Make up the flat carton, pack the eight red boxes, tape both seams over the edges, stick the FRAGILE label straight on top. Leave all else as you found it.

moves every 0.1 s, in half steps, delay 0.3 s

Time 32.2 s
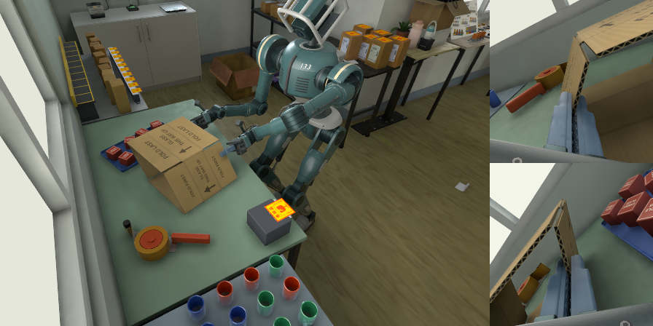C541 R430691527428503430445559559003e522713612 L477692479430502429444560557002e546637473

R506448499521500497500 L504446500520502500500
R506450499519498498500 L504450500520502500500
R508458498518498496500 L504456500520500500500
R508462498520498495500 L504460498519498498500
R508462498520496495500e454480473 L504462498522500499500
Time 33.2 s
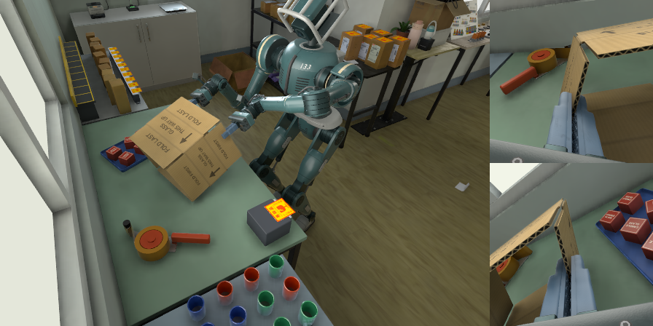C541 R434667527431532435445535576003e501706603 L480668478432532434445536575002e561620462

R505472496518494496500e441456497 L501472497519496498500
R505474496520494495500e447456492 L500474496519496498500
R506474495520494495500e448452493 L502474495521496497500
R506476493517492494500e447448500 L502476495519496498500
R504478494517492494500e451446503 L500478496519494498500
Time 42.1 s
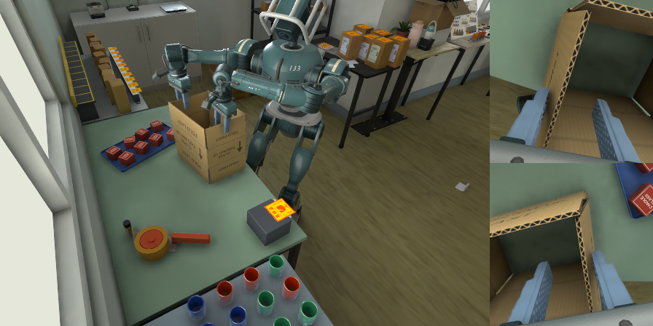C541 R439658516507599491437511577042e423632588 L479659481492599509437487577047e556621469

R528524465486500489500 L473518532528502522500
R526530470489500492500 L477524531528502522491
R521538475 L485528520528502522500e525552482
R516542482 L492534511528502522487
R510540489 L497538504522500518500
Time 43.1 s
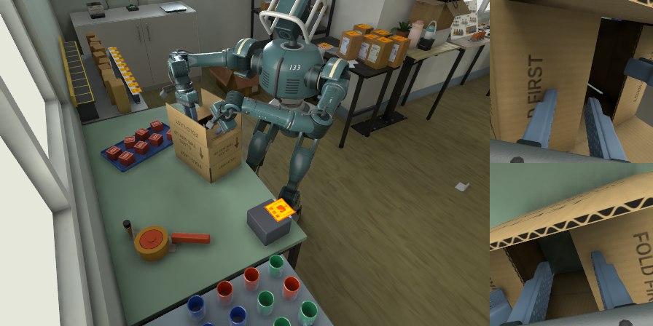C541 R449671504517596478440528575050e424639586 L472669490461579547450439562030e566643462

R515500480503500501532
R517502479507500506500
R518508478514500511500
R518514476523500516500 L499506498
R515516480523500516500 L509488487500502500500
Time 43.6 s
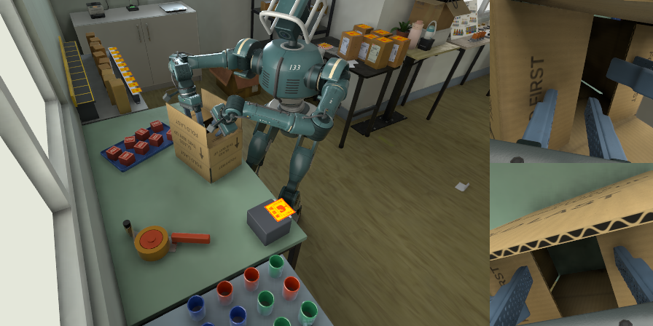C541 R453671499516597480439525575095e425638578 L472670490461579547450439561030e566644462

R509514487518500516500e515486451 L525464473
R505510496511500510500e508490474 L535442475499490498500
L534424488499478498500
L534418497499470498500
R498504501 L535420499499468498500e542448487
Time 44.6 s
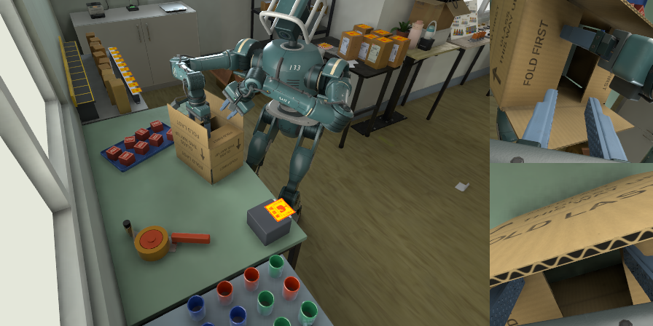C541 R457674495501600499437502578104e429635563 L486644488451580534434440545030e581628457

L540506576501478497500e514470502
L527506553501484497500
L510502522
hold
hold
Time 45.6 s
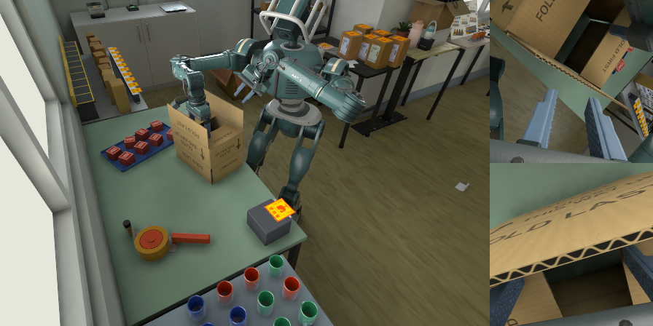C541 R456674495501600499437502578104e429635563 L497642507446581521424442528030e586621457

L475528490500494500500
L480518481
L483520482
L481520483
L477520480
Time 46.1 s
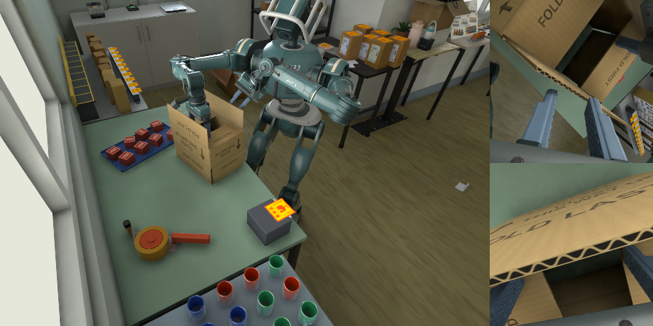C541 R456674495501600499437502578104e429635563 L492651506444581516422442522030e582624457

L472526473
L466532470
L469542472499500498500
L477552480e489522501
L482558486e496520500
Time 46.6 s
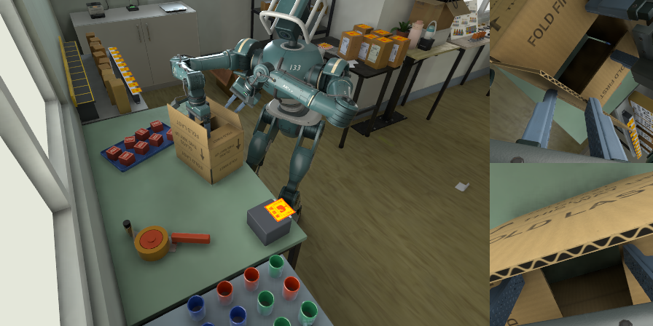C541 R456673495500600498437502578104e429635563 L487653501443581516422441521031e581627457

L483560488
L487554491
R497502499500500500460 L490540493
R496492500499494498460e498490505 L494526496
R494476501498486496460
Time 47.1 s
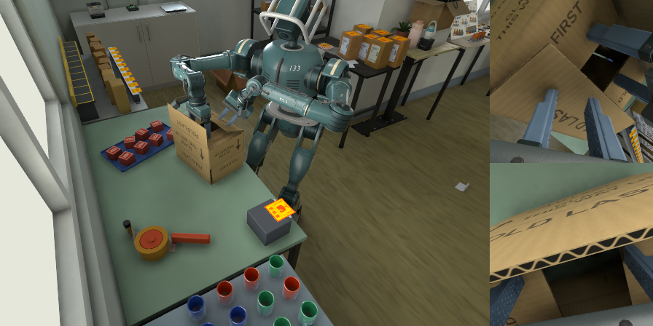C541 R457674495501600499437502578104e429635563 L480665495443581516422441522030e579633457

R491466500496482495460
R493460499495480494460
R491444500494482492468
R492424502492484488500e499466512
R492412502490484487500e500452513
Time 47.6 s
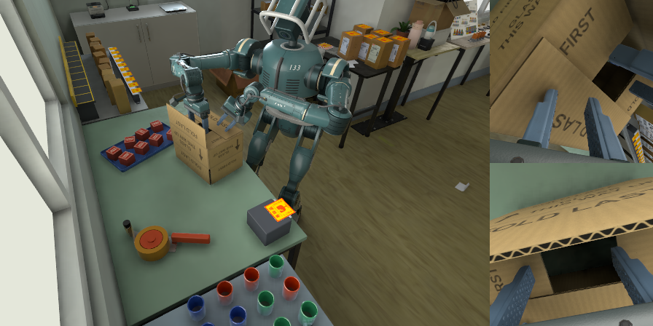C541 R456669495503600497431504572077e429633564 L479668494444581516422441522030e578634458

R490414498490484487500e502462508
R475434485489484485500e504476498
R458460467489484485500
R445480453489484485500
R439490445489484485500
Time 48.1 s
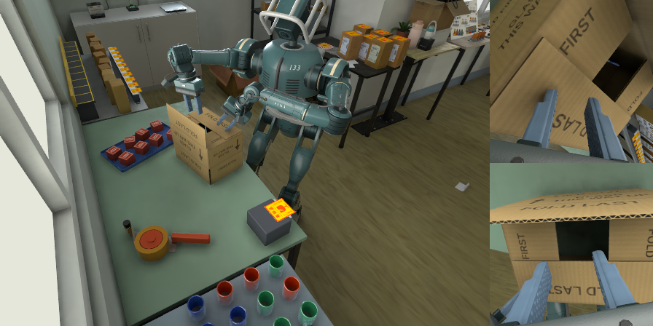C541 R453647494516598490420519557045e429623566 L479668494444581516422441522030e578634458

R453498460492488488500
R481502483
R496502495
hold
hold
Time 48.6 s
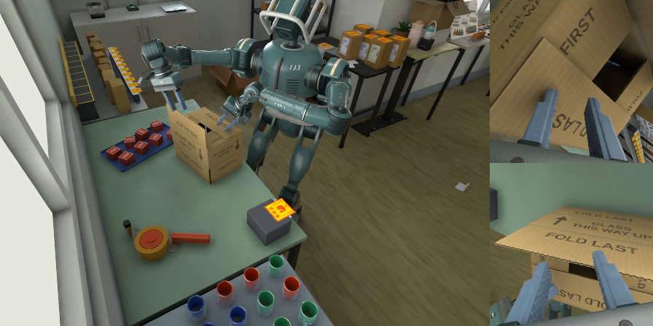C541 R440642484530594484417534545045e432623559 L479668494444581516422441522030e578634458

hold
hold
R499502498
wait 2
R497530512
R498556525500502500500
R506548528
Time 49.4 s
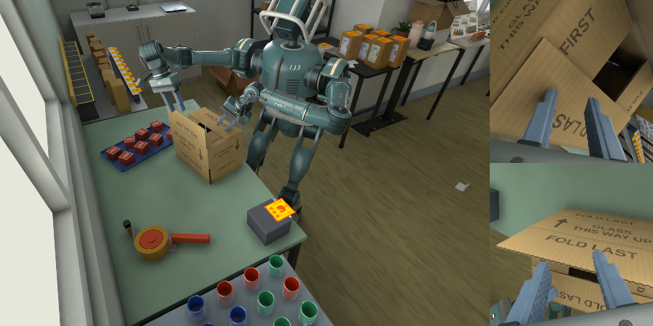C541 R440642483530594484417534544045e432623559 L479668494444581516422441522030e578634458

R518522520e488510530
R518516516
R516520515
R519522517
R524526522
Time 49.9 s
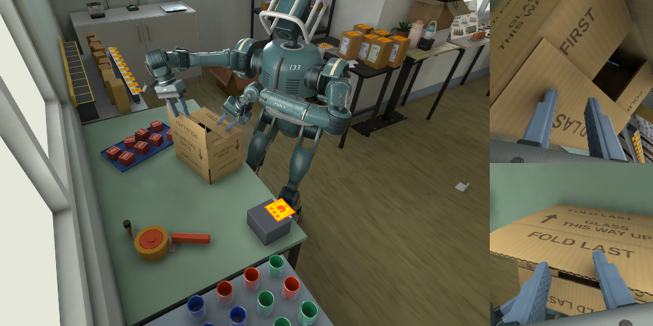C541 R443652489530594483418534545045e428629567 L479668494443581516422441522030e578634458

R527532525
R529540528
R527554525
R520570519
R514578516504504500500
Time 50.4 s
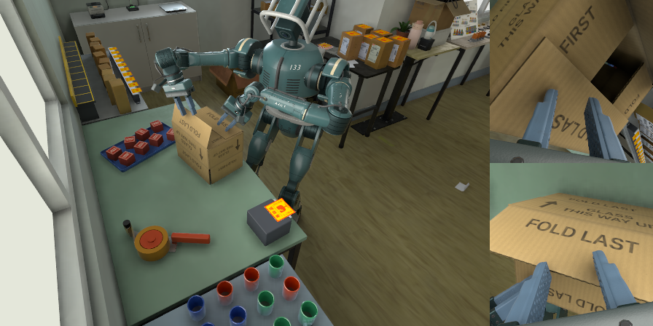C541 R450654496530594482417535543046e426631574 L480668494444581516422441522030e578634458

R513572514
R512552512e496514524
R509538509
R504522505
hold
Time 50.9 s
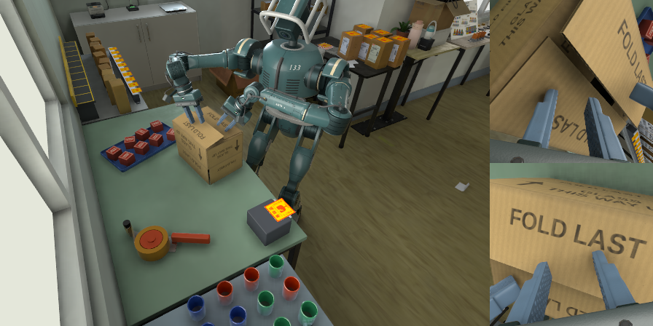C541 R454667500530594483417534545044e424637579 L479668494443581516422441522030e578634458

hold
R490472493 L500494500
R477432484503500496518 L503480501
R460416481502504499500 L507468506
R447426485503510501500 L511466508
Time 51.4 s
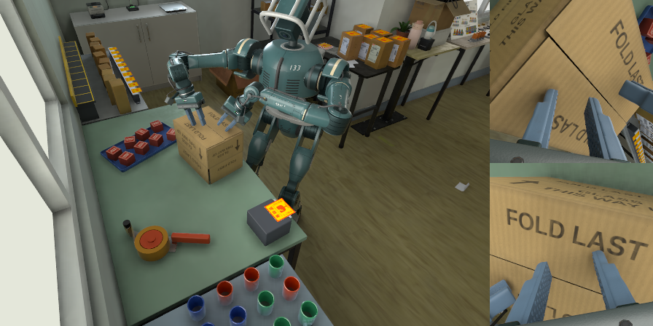C541 R454667501529594484417533545044e424637580 L480668494444581516422442522030e578634458

R431442499505520502500 L512466507
R418462514508528503500e501472511 L515466508
R412478528508532503500 L518468509
R409486541508534503500 L518468509
R410494549509532505500 L515468508
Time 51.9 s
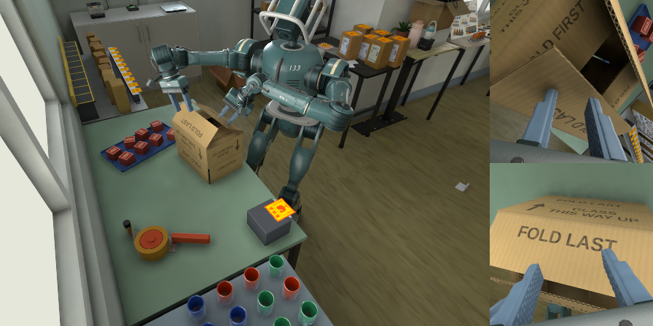C541 R438650499526595484424531557062e425628576 L482658496444581516422442522030e579629458

R412500552509530505500 L512468507
R414506556508530503500 L509466505
R413510560507530501500e497494541 L504464500
R417514563507528501500e498498538 L500464500
R420516566507528501500e499502536 L498462501
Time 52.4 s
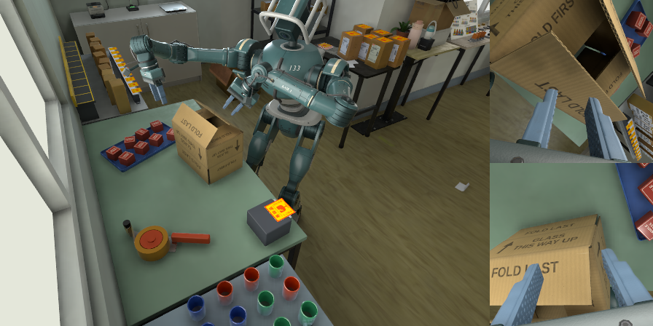C541 R416648510519597484442524578062e424627582 L486650498444581516422442522030e581626458

R423522567507528501500 L500464500
R430522562505526502500 L500466500
R456516538503516501500 L500478500
hold
hold
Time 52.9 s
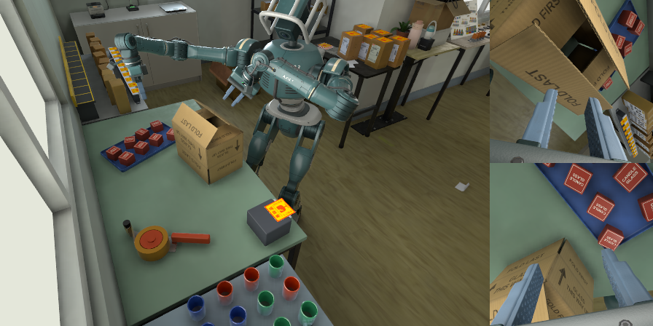C541 R392653529514598486467518593062e423628593 L486639498444581516422442522030e580619459

hold
R500500500
hold
B501501501
B503505503
B506510505
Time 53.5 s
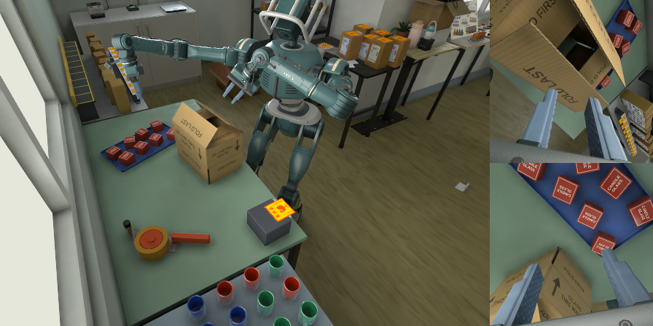C541 R390654530514598486469518594062e423628594 L486638498444581516422442522030e580619459

B509516508
B512521511
B515525513
B517529515
B519532517
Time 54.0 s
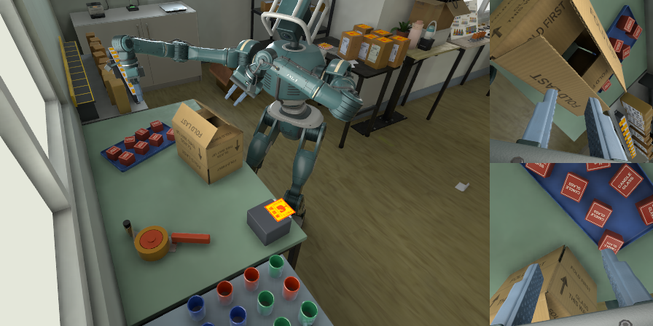C541 R393654522514598486468518593062e427628584 L491638492444581515421442520030e586619453

B520534518
B521535518
B521536519
B521536519
B520535518
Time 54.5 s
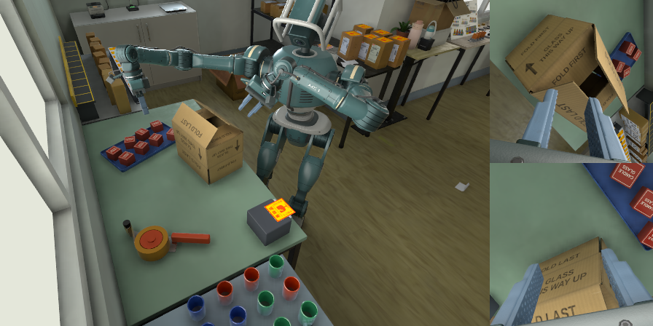C541 R407654494515598487462518591062e436628558 L505638470443581511420442515030e604619437

B519533517
B518530516
B516527514
B513522512
B510518510
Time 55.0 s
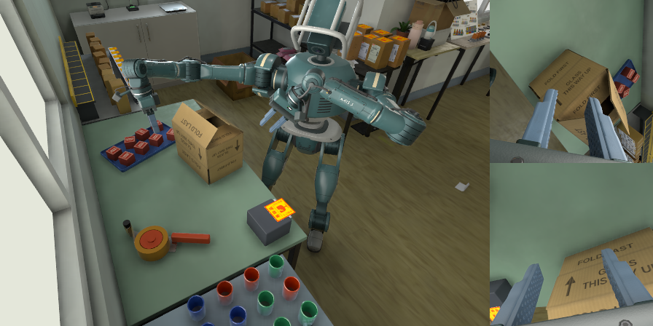C541 R423654465516598488456518588062e448628530 L523638447442581507419442510030e624619421

B508513507
B505508504
B503503502
B503504502
B508509505
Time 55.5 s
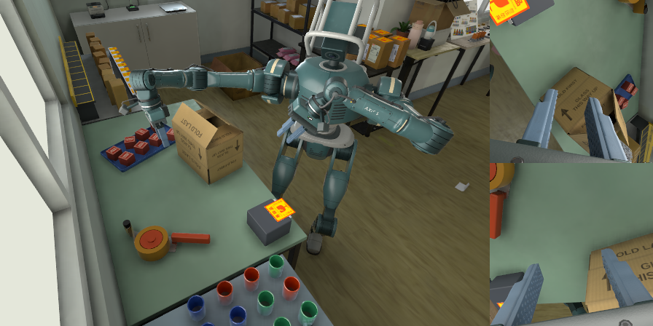C541 R433653449516598489452518586062e454628517 L534638435442581505419441506030e633619414

B514516509
B520521512
B524526515
B527530517
B530533519
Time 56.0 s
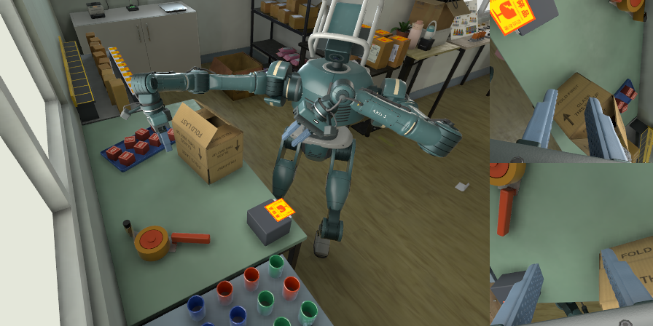C541 R438654440516598489450518585062e458628507 L539638429442581504419442505030e640619408

B532535520
B532536521
B531536520
B530533519
B527530517
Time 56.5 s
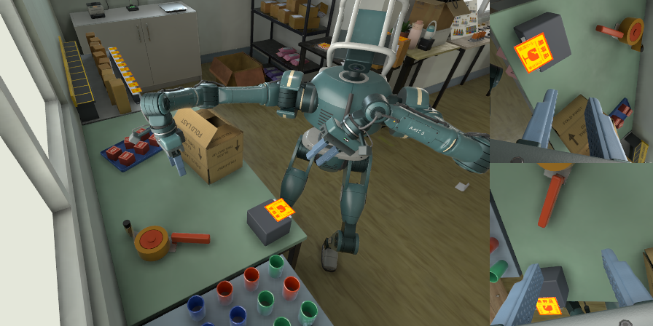C541 R455654408517598490445518581062e471628475 L556638404442581500419442499030e660619391

B524527516
B520522513
B516517510
R498500501500500500500 B510511506
B504504503
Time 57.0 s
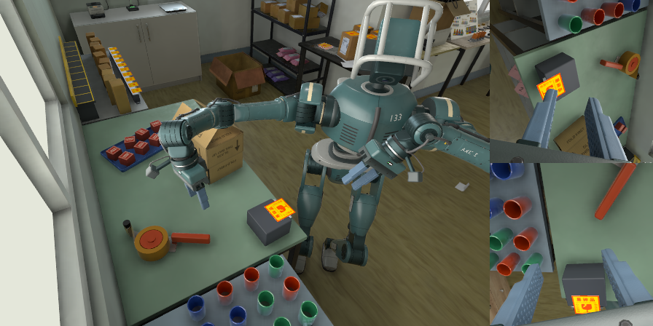C541 R472654381518598491440518578062e482628453 L574638384442581496419442494030e675619378

hold
hold
hold
hold
hold
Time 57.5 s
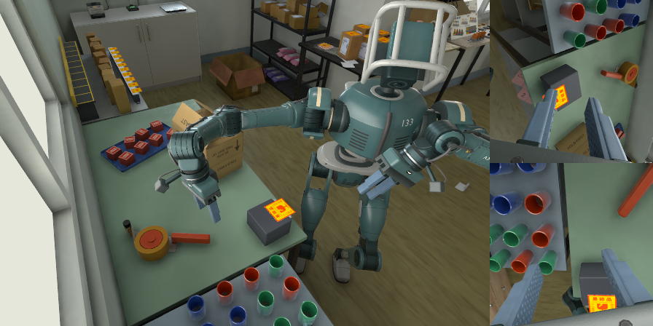C541 R478653373518598492438518576062e487628444 L580638377442581495419442492030e681619374

hold
R474520510502514504500
R447540523505530506500
R431548528505536506500
R427548528506534508500
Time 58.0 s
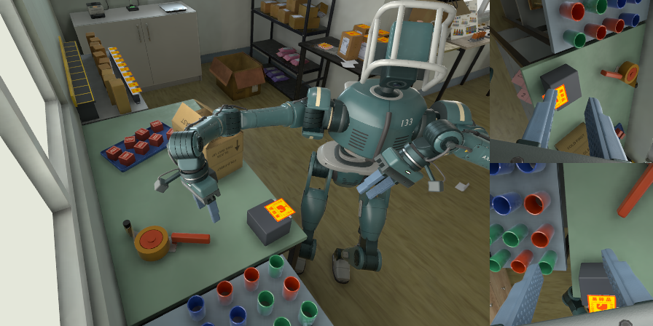C541 R476655374516598492441516579062e487628445 L580638377442581495419442492030e681619374

R425548529506534508500
R422550532506536508500
R425552533507534510500
R430556530507534510500
R440562528505534511500
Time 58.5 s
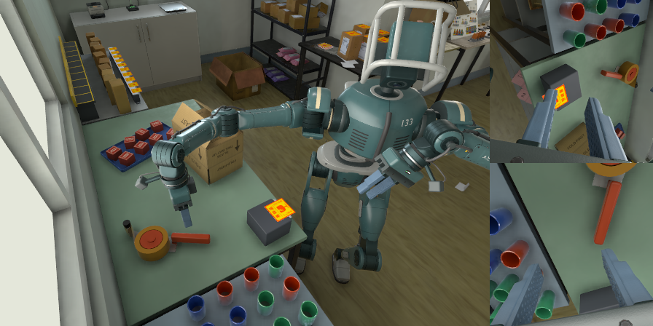C541 R458667380508599493467509594062e485632449 L580638377442581495419442492030e681619374

R453568527505532511500
R473578522506528508500e497516512
R489580514505520506500
R499552507502510504500
R501518502
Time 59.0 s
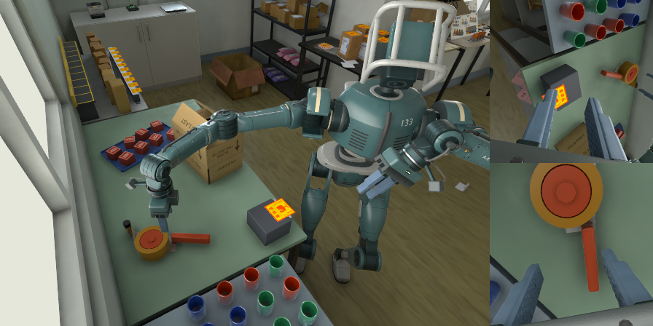C541 R442684388497600498497502600062e484636451 L580638377442581495419442492030e681619374

hold
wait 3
R500498500
R501498502
hold
hold
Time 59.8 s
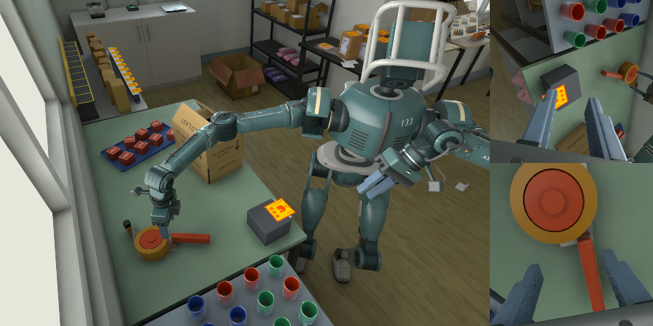C541 R441693389495600500504500600062e484638453 L580638377442581495419442492030e681619374

hold
R508528507500502487484
R518554516499502474500
R521564517498500472500
R520564515500500476500
